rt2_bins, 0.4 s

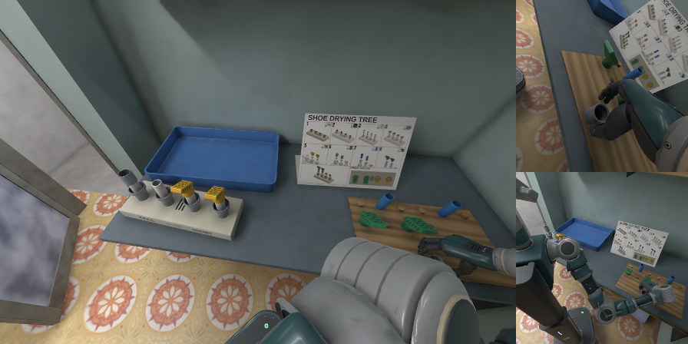R -73 -587 871, 1 1 -100, 100 -1 1, 55, tips 15 12 124, 24 82 125, 6 82 125, -10 40 66, -22 39 59. Base. Head -37 48. Camera 111 -53 1476, 53 -40 -75, -60 -80 0

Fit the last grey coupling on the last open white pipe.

0 127 128 127 128 128 128 124 128 132 128 128 124 128 128 125 128 128 128 128 128 128 128 128 128 128 128 128
